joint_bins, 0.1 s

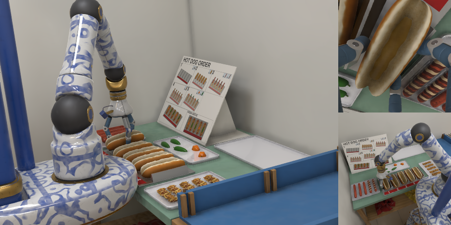R joints -54 35 1 104 -1 41 -35, 327 378 43, 1 0 -100, -2 100 0, 61, tips 0 -43 147, 30 19 145, -31 19 146. Torso joints 548. Base. Camera -297 -1445 609, 40 89 -24, 90 -43 -9

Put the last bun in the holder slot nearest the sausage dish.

128 127 128 128 128 128 128 144 128 128 128 129 129 128 127 129 128 128 128 128 128
